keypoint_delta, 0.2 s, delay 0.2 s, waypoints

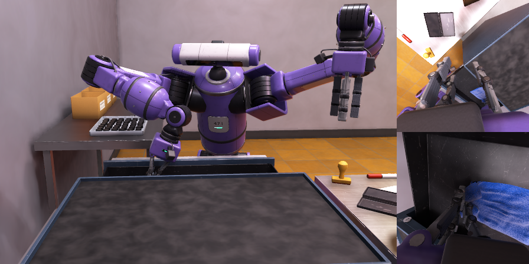R -161 475 1115, -40 92 -3, 91 40 6, 3. L 403 203 982, 0 100 0, -43 0 -90, 50. Camera 521, 0 26 97, 100 0 0

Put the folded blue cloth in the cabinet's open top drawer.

R491508498490493500498499500 L500500500
